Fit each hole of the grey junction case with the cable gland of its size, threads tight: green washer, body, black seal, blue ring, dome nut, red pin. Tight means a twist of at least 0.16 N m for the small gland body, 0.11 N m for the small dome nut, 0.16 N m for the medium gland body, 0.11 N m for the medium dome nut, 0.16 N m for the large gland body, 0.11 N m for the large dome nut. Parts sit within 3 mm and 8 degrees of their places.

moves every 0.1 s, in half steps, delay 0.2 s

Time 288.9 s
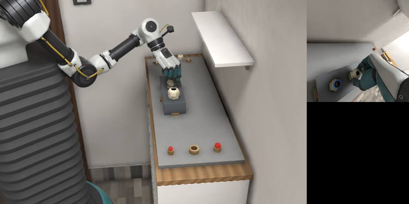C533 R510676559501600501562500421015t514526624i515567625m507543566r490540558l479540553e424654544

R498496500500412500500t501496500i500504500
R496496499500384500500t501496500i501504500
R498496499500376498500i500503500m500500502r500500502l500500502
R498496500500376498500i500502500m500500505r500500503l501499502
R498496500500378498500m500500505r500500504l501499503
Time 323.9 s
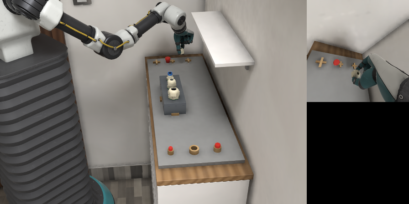C533 R524675629501600500541500591011t515529624i515565625m507545563r490543556l478542551e448639567

R468486415495492487500
R465484403495492487500
R463484400493492485500
R462484398493492485500
R464486397493490485500
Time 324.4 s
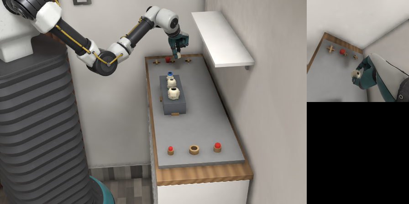C533 R518672611511599497536499593011t515529624i515565625m507545563r490543556l478542551e443649553

R464484397494490485500
R464486399494490485500
R467488409495492487500
R472494424495494489500
R480504449496496493500
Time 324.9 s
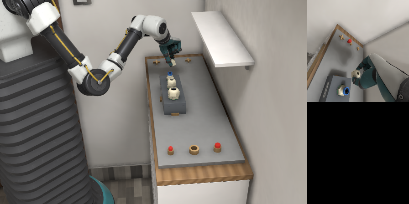C533 R511669586525597493529499596011t515529624i515565625m507545563r490543556l478542551e439655523

R485510471497496497500
R493508487
hold
hold
hold
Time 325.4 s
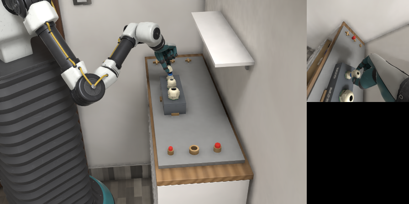C533 R507671576530595492526500597011t515529624i515565625m507545563r490543556l478542551e437650502

R499498502
hold
R501502504
R501504504
R501506504
hold
R502502501
